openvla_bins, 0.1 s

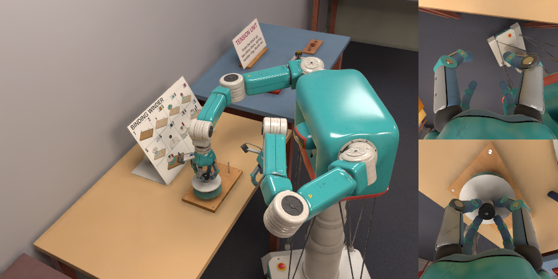R -13 134 1624, 7 78 62, 40 -60 70, 34, tips 0 -23 123, 24 0 124, 0 24 123, -24 0 123. L 192 131 1426, -1 76 65, -36 -61 71, 69, tips 0 41 123, 41 0 123, 0 -41 123, -41 0 123. Base. Camera 1216, -7 -78 -62

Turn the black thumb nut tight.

128 128 128 125 95 102 69 128 128 128 128 128 128 128 128 128 128 128 128 128 128 128 128 128 128 142 128 128 128 128 128 128 128 128 128 128 128 128 128 128 128
